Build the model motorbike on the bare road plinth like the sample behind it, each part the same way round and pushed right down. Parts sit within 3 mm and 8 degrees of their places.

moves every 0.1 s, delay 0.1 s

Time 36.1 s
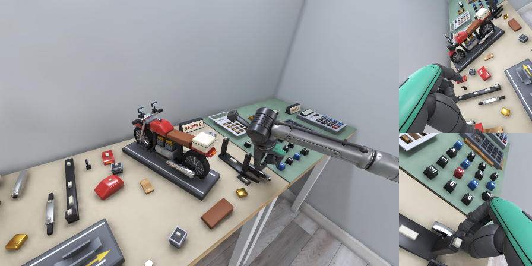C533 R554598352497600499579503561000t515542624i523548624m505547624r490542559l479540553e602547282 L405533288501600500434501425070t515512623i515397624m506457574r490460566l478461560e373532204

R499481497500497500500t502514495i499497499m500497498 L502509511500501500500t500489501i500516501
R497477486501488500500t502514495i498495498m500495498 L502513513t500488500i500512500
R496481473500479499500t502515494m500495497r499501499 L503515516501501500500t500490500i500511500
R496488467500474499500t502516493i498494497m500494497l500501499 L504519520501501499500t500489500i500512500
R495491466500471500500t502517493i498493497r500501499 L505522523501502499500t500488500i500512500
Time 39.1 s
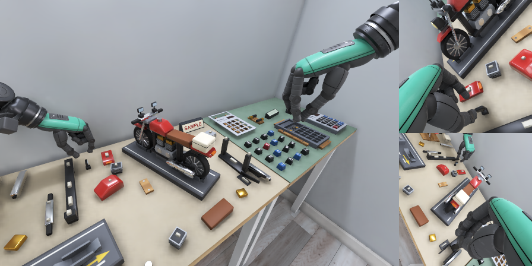C533 R550535321501600500407501535000t515542623i524551625m505549624r490541561l478541555e617533262 L417589350507600504421508439010t515471625i515436625m506457575r490460566l479461560e395547253

L500510499501501499500
L500520498501501498500
L499522498e499507498
L499517499
Rt500503500m501499500 L500510500
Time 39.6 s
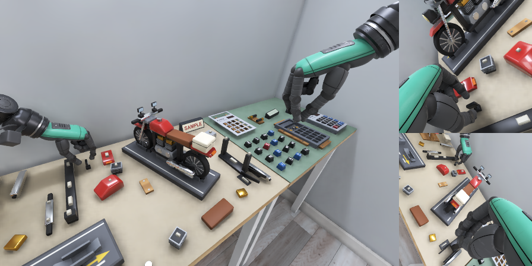C533 R550535321501600500407501536000t515542623i524551625m505549624r490541561l478541555e617533262 L417597349509599505421510440010t515471625i515436625m506457575r490460566l479461560e395550252

hold
hold
Rm499500500 Lt500495500i500503500
Rt499503499 Lt500493500i500505500
Lt500493500
Li501505500
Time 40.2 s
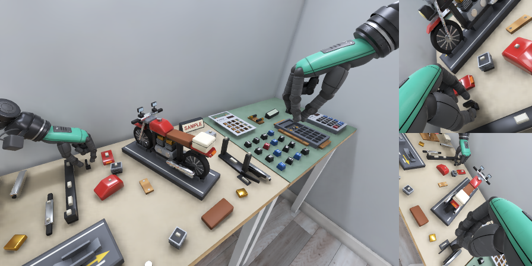C533 R550535321501600500407501536000t515542624i524551625m505549625r490541561l478541555e617533262 L417598349509599505421510440002t515465625i515440626m506457575r490460566l479461560e395551252

Lt501496499i501504499m500500499
Lt500499500i500502500
Rt500503499m501499499 Lt500496499i500503499
Lt501493498i501506498m500500498r500500498l500500498
Lt501488496i502511496m500500497r500500497l501500497
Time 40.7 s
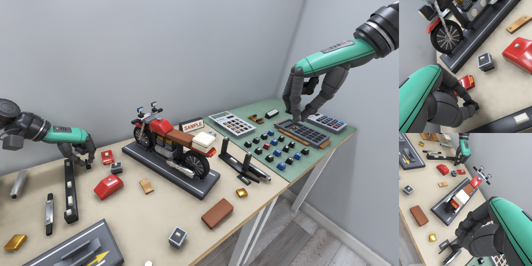C533 R550535321501600500407501536000t515542624i524551625m506550625r490541561l478541555e617533262 L417598349509599505421510440000t515462624i516444625m506457573r490460565l479461559e395551252

Rm500499500 Lm500500497r500500497
L500499500m500500497r500500497l501499497
Rm499499500 L500493500m500500497r500500497
Rt500502499 L500487500m500500497r500500497l500500498
L500483499m500500497r500500497l500500498
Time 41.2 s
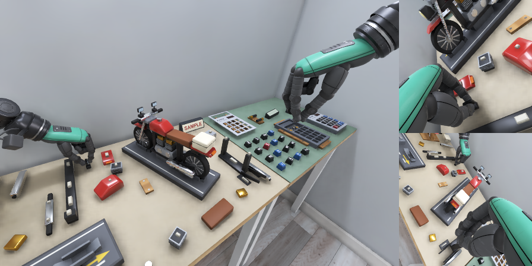C533 R550535321501600500407501536000t516542624i524551625m506550625r490541561l478541555e617533262 L417596350509599505421510440000t515461624i516444625m506456569r490460561l479460555e395550252

L500482499
L500488500m500500497r500499498l500499498
Rt500503499m501499499
Lm500500497r500499498l500499498
hold
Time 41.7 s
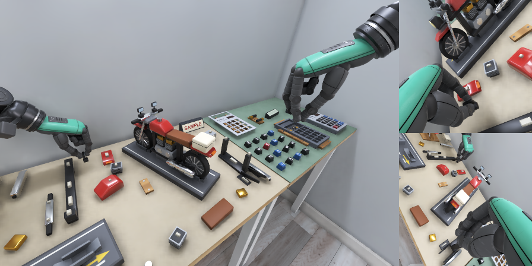C533 R550535321501600500407501536000t516542624i524551625m506549625r490541561l478541555e617533262 L416591349509600505421510440000t515461624i516444625m507456565r490459557l479459552e395548252

L501497499
L501487498m500499499r499499499l500499499
Rm499499500 L500477495
L500472481
L501472464499500501500r500498500e472490466
